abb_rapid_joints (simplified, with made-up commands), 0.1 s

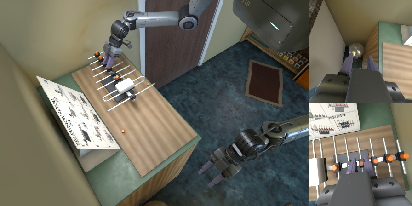R joints 7 16 23 77 -50 -51 15, 531 -421 155, 49 11 -86, 22 -98 0, 24. L joints -34 18 -2 123 4 -51 23, 371 317 207, 63 11 -77, 17 -99 0, 44. Torso joints 653. Base. Camera 642 371 967, -25 -48 -84, -91 42 4
T_ROB_R: MoveAbsJ [6.5,15.7,23.1,77.5,-50.2,-51.5,15.0], v10, fine, tool0;
T_ROB_R: g_MoveTo 23.8;
T_ROB_L: MoveAbsJ [-34.2,18.3,-1.5,123.3,3.8,-50.6,22.6], v10, fine, tool0;
T_ROB_L: g_MoveTo 43.5;
Set_torso [653.4];
Set_base [0.0,0.0,0.0];

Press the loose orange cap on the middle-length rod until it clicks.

T_ROB_R: MoveAbsJ [8.0,15.8,23.2,77.9,-52.9,-55.4,17.3], v80, fine, tool0;
Set_base [0.1,-0.1,0.0];
